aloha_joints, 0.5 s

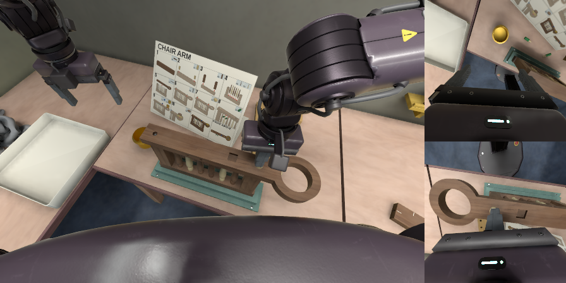R joints 132 41 -114 138 -68 28 14, 304 -127 281, -9 1 -100, 15 99 0, 0. L joints 141 47 -135 103 -79 30 136, 475 294 335, 0 0 -100, 0 -100 0, 110. Torso joints 809. Base. Camera 123 -2 684, 51 -2 -86, -4 -100 0
[2.460, 0.824, -2.358, 1.802, -1.380, 0.526, 2.367, 1.00, 2.297, 0.707, -1.998, 2.414, -1.188, 0.492, 0.249, 0.00, 0.809, 0.000, 0.000, 0.000]

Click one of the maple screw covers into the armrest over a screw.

[2.455, 0.818, -2.358, 1.793, -1.378, 0.529, 2.364, 1.00, 2.267, 0.700, -2.017, 2.408, -1.178, 0.453, 0.243, 0.00, 0.808, 0.000, 0.000, 0.000]
